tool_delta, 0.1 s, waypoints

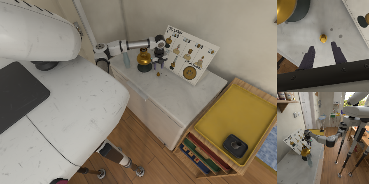R 87 721 723, -1 100 0, 97 1 26, 42. Base. Camera 818, -8 82 57, 100 9 0

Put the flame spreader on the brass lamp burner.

R498502536499500500500 B500500500
